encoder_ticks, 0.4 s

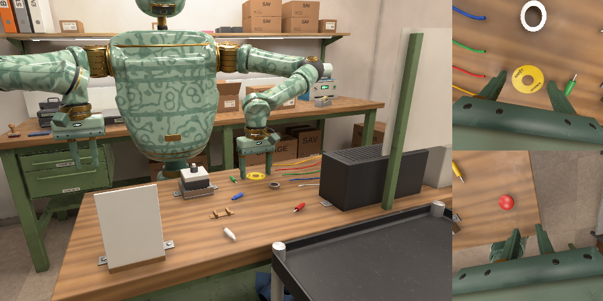R joints 91 51 -92 114 -128 105 23, 435 -223 118, 0 -1 -100, 13 -99 1, 30. L joints 82 58 -103 120 94 -86 100, 380 251 12, 1 0 -100, 13 -99 0, 78. Torso joints 340. Camera 1157 4 361, -93 18 -32, 20 98 -3
3088,2627,1006,3345,588,3239,2306,30,2982,2704,879,3418,3123,1065,3180,78,340

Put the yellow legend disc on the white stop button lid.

3088,2627,1006,3345,588,3239,2306,30,2983,2704,879,3420,3122,1064,3183,38,340
